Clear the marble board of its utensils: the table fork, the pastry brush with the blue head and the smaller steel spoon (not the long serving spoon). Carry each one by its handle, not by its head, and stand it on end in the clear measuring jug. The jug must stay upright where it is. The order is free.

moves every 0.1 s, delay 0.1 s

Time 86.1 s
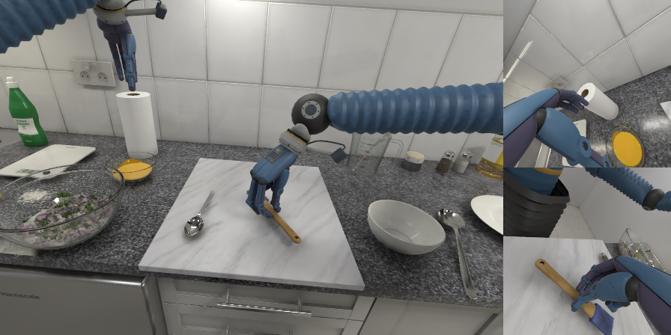C529 R516588362506600503410506456015t514526644i524554642m507556642r491535558e644516330 L423530412500600500540500408116t515527639i523389642m506389642r490388637e368532299

R502487500502515501500
R503488501503518501500
R503487501503519501500
R503487501503520501500
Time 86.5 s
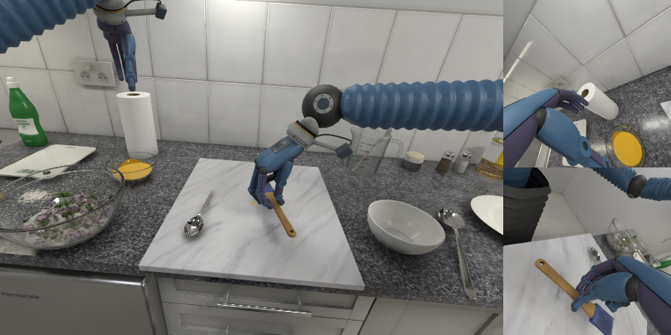C529 R517583363505600504403506477015t514526644i524554642m507556642r491535558e649516325 L423530413500600500540500408116t515527639i523389642m506389642r490388637e368532299

R503488501503520501500
R503488501503520501500
R503487502503520500500
R503488502503520500500
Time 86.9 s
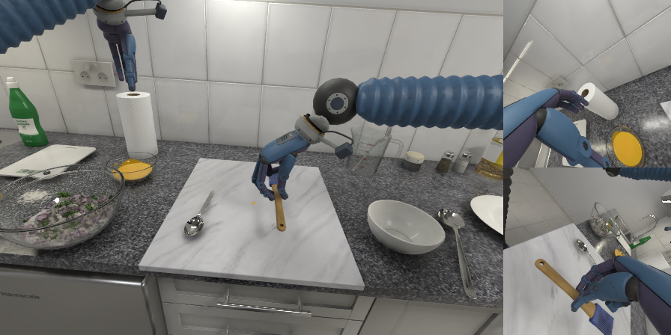C529 R519579364505600507400505507015t514526644i524554642m507556642r491535558e653514319 L423530413500600500540500408116t515527639i523389642m506389642r490388637e367532300

R504488502503520500500
R504488502503519500500
R504488502503519500500e499487492
R504489503503520499500e497485493
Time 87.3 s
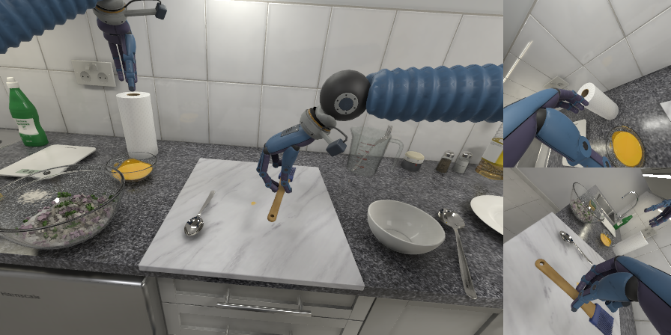C529 R521575366507599509406504534015t514526644i524554642m507556642r491535558e654509314 L423530413500600500540500408116t515527639i523389642m506389642r490388637e367532300

R505489503503520499500
R505490503503520499500
R505489504503520498500t502512500m499494497
R505490504503520498500
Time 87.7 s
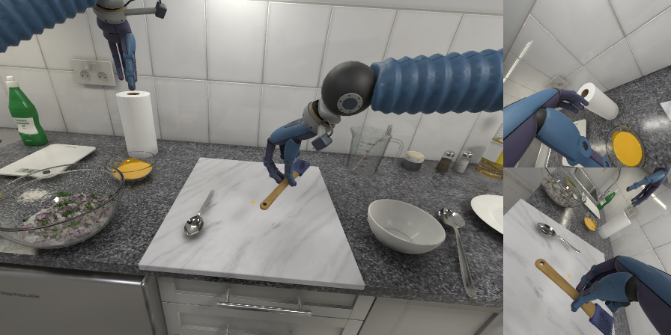C529 R523571368511599510420503560015t515526644i524554642m507556642r491535558e652502310 L423530413500600500540500408116t515527639i523389642m506389642r490388637e368532300

R505490504503520498500
R505490504503520498500
R505490504503519498500
R505491504502519498500
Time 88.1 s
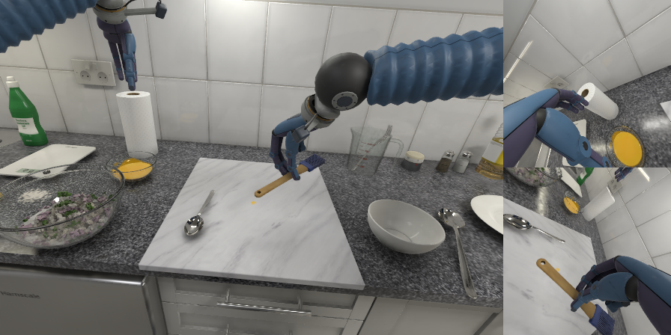C529 R526567370516598509441502581015t515525644i524554642m506556642r491535558e647490307 L423530413500600500540500408116t515527639i523389642m506389642r490388637e368532300

R506491505502520498500
R506491505502520497500
R506491505502520497500
R506492505502520497500e475478502
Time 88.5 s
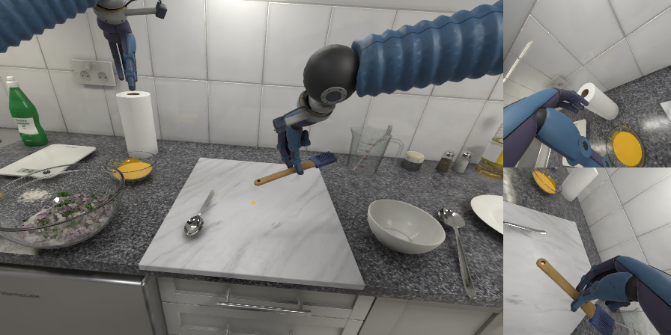C529 R529565373521597506466502594015t515525644i524554642m506556642r491535558e639480305 L423530413500600500540500408116t515527639i523389642m506389642r490388637e368532300

R507492506502520497500e476480504
R507492506501519497500e481491512
R507492506501519497500e482496515
R507493506501520497500e481496515
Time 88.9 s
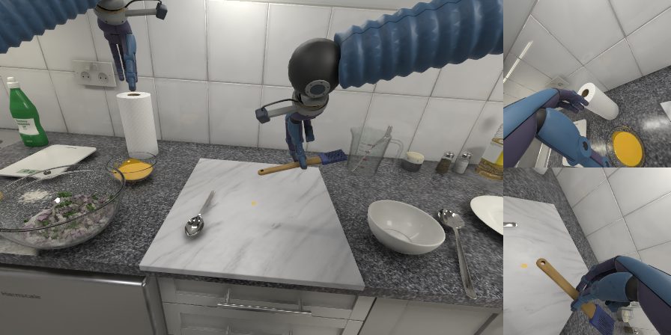C529 R532562376526597501494500600015t515525644i524554642m506556642r491535558e631472306 L423530413500600500540500408116t515527639i523389642m506389642r490388637e368532300

R506493506501520496500e483501519
R506492506500520496500e485503520
R507493506500520497500e488508522
R507492506500519497500e486503518
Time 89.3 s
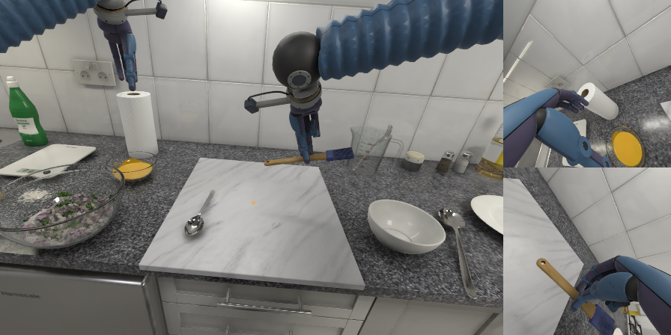C529 R536560378529595493523500597015t515525644i524554642m506556642r491535558e626472312 L423530413500600500540500408116t515527639i523389642m506389642r490388637e368531300

R507493506500519497500e481496513
R507492506499520497500t500512500i499495499m500495499e477490509
R507493506499520497500e477491508
R508492507499520497500
